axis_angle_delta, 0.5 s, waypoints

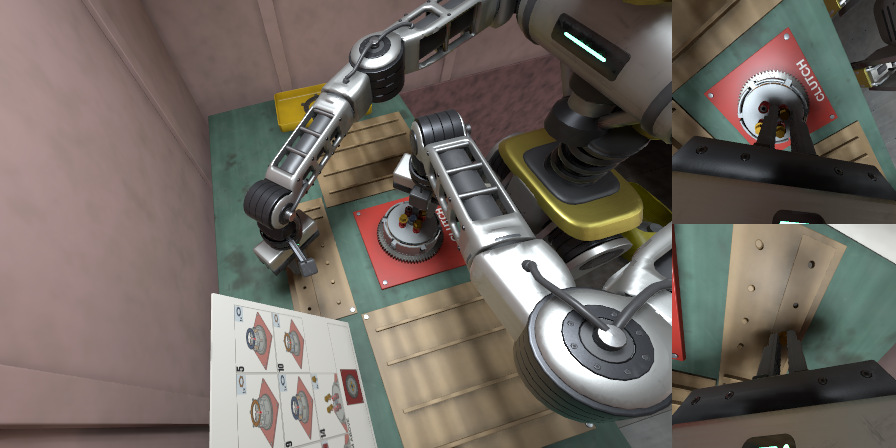R 558 13 31, -1 0 -100, 85 53 -1, 11. L 290 4 95, -11 -11 -99, -68 73 0, 18. Base. Camera 505 312 599, -7 -54 -84, -96 26 -9

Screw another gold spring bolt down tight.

right position: -0.9 -1.0 3.2; rotation: -0.01 -0.02 1.00 6.2; gripper: 0.0
left position: 0.0 0.0 0.0; rotation: 0.70 -0.72 -0.01 8.5
base: 0.0 0.0 0.0
